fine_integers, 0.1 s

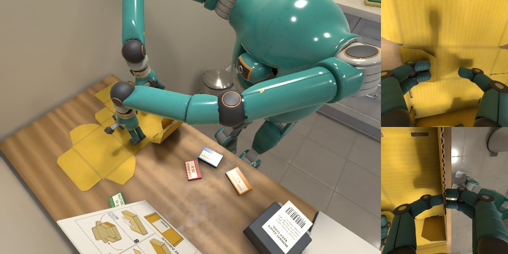R 431 -222 47, -14 3 -99, -95 -27 13, 0, tips 0 -9 128, 12 6 129, -12 6 130. L 585 -145 19, 10 -18 -98, 26 -95 20, 47, tips 0 33 130, 12 -31 130, -12 -31 131. Base. Camera 645 347 655, -34 -49 -80, -83 56 1
43077,-22184,4672,24514,-18554,-2091,0,0,-889,12776,1151,632,12922,-1151,611,12963,58505,-14506,1938,29176,3967,1126,4705,0,3284,12989,1152,-3116,13022,-1151,-3144,13059,0,0,0

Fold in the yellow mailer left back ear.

42951,-22328,3981,24448,-18491,-2170,0,0,605,11766,1151,-676,12149,-1152,-729,12193,58607,-14747,1548,29072,3930,1125,4651,0,3290,12986,1152,-3042,13071,-1152,-3077,13065,14,-9,0
